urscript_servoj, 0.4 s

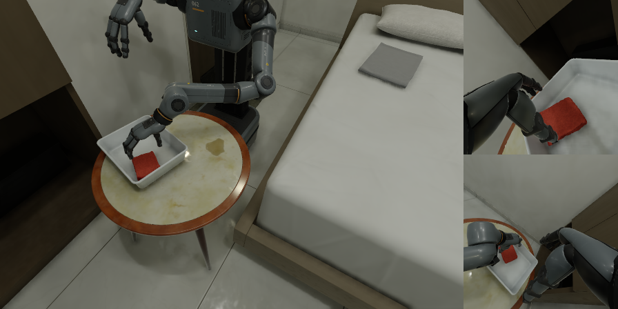R joints 96 47 -55 91 -109 96 -119, 550 7 952, 0 0 -100, 100 0 0, 96, tips 17 -13 122, 29 106 124, 6 107 125, -18 107 121. L joints 41 33 -38 89 41 -53 15, 699 82 663, 16 -11 -98, -84 51 -20, 91, tips 17 7 123, 29 -101 125, 6 -101 125, -17 -101 121. Torso joints 401. Camera 1031 610 1285, -57 -29 -77, -49 87 3
servoj([1.6720, 0.8276, -0.9556, 1.5940, -1.9096, 1.6715, -2.0849]) # right
rq_move(0) # right
set_thumb([0.017, -0.013, 0.122]) # right
set_index([0.029, 0.106, 0.124]) # right
set_middle([0.006, 0.107, 0.125]) # right
set_ring([-0.018, 0.107, 0.121]) # right
servoj([0.7097, 0.5791, -0.6613, 1.5573, 0.7075, -0.9295, 0.2576]) # left
rq_move(13) # left
set_thumb([0.017, 0.007, 0.123]) # left
set_index([0.029, -0.101, 0.125]) # left
set_middle([0.006, -0.101, 0.125]) # left
set_ring([-0.017, -0.101, 0.121]) # left
set_torso([0.401])

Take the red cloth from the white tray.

servoj([1.6711, 0.8275, -0.9554, 1.5927, -1.9090, 1.6706, -2.0859]) # right
servoj([0.7108, 0.5612, -0.6709, 1.5322, 0.6896, -0.9066, 0.2567]) # left
set_index([0.029, -0.100, 0.125]) # left
set_ring([-0.018, -0.101, 0.121]) # left
